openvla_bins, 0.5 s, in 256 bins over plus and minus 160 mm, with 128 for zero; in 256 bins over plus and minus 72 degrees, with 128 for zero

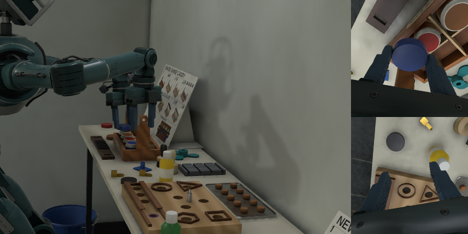R -102 25 1728, -4 98 21, 72 -12 68, 58. L -190 28 2036, 6 99 8, 73 -10 67, 51. Base. Camera 574, 5 -98 -21

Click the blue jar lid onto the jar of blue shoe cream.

128 128 128 128 128 128 136 155 155 108 129 127 128 94 128 128 128
